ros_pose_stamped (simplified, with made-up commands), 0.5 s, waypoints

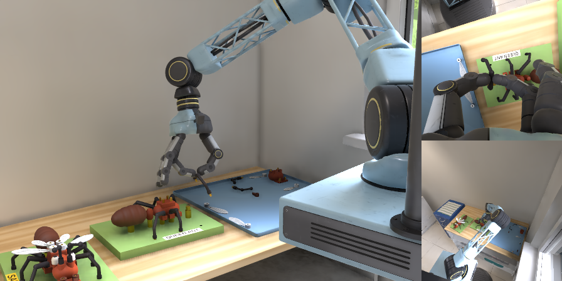R 648 -30 940, -31 16 -94, 47 88 0, 3, tips 0 -15 158, 30 94 176, 0 12 160, -30 94 177. Camera -353 921 1361, 69 -69 -23, -71 -70 -2
pose: {position: {x: 0.6481, y: -0.0301, z: 0.9404}, orientation: {x: -0.239, y: -0.955, z: -0.041, w: 0.173}}
gripper: {position: 0.0032}
thumb: {thumb_x: 0.0000, thumb_y: -0.0149, thumb_z: 0.1579}
index: {index_x: 0.0303, index_y: 0.0942, index_z: 0.1761}
middle: {middle_x: 0.0000, middle_y: 0.0116, middle_z: 0.1605}
ring: {ring_x: -0.0303, ring_y: 0.0945, ring_z: 0.1767}

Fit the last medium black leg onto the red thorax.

pose: {position: {x: 0.6546, y: -0.0078, z: 0.9390}, orientation: {x: 0.152, y: -0.960, z: -0.150, w: 0.182}}
gripper: {position: 0.0000}
thumb: {thumb_x: 0.0000, thumb_y: -0.0101, thumb_z: 0.1544}
index: {index_x: 0.0303, index_y: 0.0943, index_z: 0.1760}
middle: {middle_x: 0.0000, middle_y: 0.0053, middle_z: 0.1573}
ring: {ring_x: -0.0303, ring_y: 0.0944, ring_z: 0.1767}
